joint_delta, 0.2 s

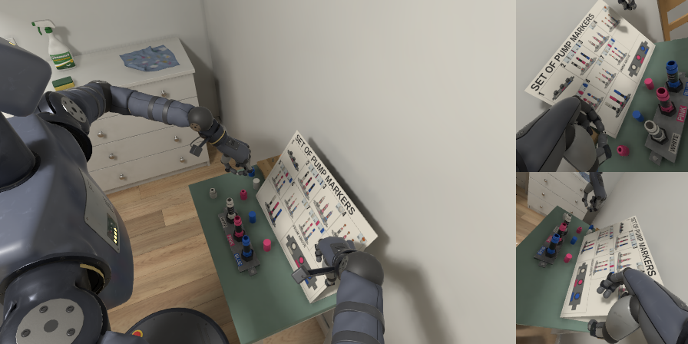R joints 75 52 -93 99 97 -44 -31, 519 -157 203, 0 0 -100, 34 94 0, 45, tips 15 16 124, 23 77 125, 6 77 125, -10 40 66, -22 40 60. L joints 23 65 -43 116 58 -49 6, 461 254 160, 0 1 -100, -80 60 0, 0, tips 18 -35 106, 19 -54 108, 7 -44 64, -10 -42 57, -21 -41 52. Torso joints 823. Camera 243 -423 929, 26 63 -73, 91 -41 -3

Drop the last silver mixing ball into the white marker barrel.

Rt500500500i500500500m500500500r500500500l500500499 L484493467522527528402500t500496498i501504498m500500500r500501501l500500500
